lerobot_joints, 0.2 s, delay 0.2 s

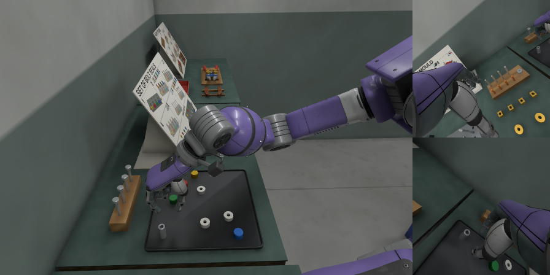R joints 85 19 -43 95 28 -91 37, 619 -70 74, -1 0 -100, 100 10 -1, 17, tips 16 25 124, 15 70 125, 6 43 74, -10 40 66. L joints 135 76 -75 136 79 -88 60, 430 238 232, 0 0 -100, -100 0 0, 96, tips 15 12 123, 21 -106 124, 4 -106 125, -13 -107 122. Torso joints 346. Base. Camera 528 326 516, 0 -84 -54, -100 1 -1
{"right_j1.pos": 84.8, "right_j2.pos": 19.4, "right_j3.pos": -42.6, "right_j4.pos": 94.6, "right_j5.pos": 27.5, "right_j6.pos": -91.4, "right_j7.pos": 37.1, "right_grip.pos": 17, "right_thumb_x.pos": 15.5, "right_thumb_y.pos": 24.9, "right_thumb_z.pos": 124.1, "right_index_x.pos": 15.1, "right_index_y.pos": 69.7, "right_index_z.pos": 125.5, "right_middle_x.pos": 6.1, "right_middle_y.pos": 43.5, "right_middle_z.pos": 74.1, "right_ring_x.pos": -9.8, "right_ring_y.pos": 40.0, "right_ring_z.pos": 66.0, "left_j1.pos": 134.5, "left_j2.pos": 75.6, "left_j3.pos": -75.3, "left_j4.pos": 136.3, "left_j5.pos": 79.2, "left_j6.pos": -88.1, "left_j7.pos": 60.1, "left_grip.pos": 100, "left_thumb_x.pos": 15.1, "left_thumb_y.pos": 12.0, "left_thumb_z.pos": 123.1, "left_index_x.pos": 21.1, "left_index_y.pos": -105.7, "left_index_z.pos": 124.2, "left_middle_x.pos": 4.0, "left_middle_y.pos": -106.3, "left_middle_z.pos": 125.3, "left_ring_x.pos": -12.5, "left_ring_y.pos": -106.8, "left_ring_z.pos": 121.6, "t1.pos": 345.6, "forward.pos": 0.0, "left.pos": 0.0, "turn_left.pos": 0.0}

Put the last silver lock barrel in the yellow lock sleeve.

{"right_j1.pos": 85.8, "right_j2.pos": 15.2, "right_j3.pos": -44.3, "right_j4.pos": 88.7, "right_j5.pos": 25.1, "right_j6.pos": -88.2, "right_j7.pos": 37.3, "right_grip.pos": 17, "right_thumb_x.pos": 15.4, "right_thumb_y.pos": 24.9, "right_thumb_z.pos": 124.1, "right_index_x.pos": 14.9, "right_index_y.pos": 69.3, "right_index_z.pos": 125.4, "right_middle_x.pos": 6.0, "right_middle_y.pos": 43.7, "right_middle_z.pos": 74.4, "right_ring_x.pos": -9.9, "right_ring_y.pos": 39.9, "right_ring_z.pos": 66.1, "left_j1.pos": 134.5, "left_j2.pos": 75.6, "left_j3.pos": -75.3, "left_j4.pos": 136.3, "left_j5.pos": 79.2, "left_j6.pos": -88.0, "left_j7.pos": 60.1, "left_grip.pos": 100, "left_thumb_x.pos": 15.1, "left_thumb_y.pos": 12.0, "left_thumb_z.pos": 123.1, "left_index_x.pos": 21.1, "left_index_y.pos": -105.7, "left_index_z.pos": 124.2, "left_middle_x.pos": 4.0, "left_middle_y.pos": -106.3, "left_middle_z.pos": 125.3, "left_ring_x.pos": -12.5, "left_ring_y.pos": -106.8, "left_ring_z.pos": 121.6, "t1.pos": 345.6, "forward.pos": 0.0, "left.pos": -0.1, "turn_left.pos": 0.0}
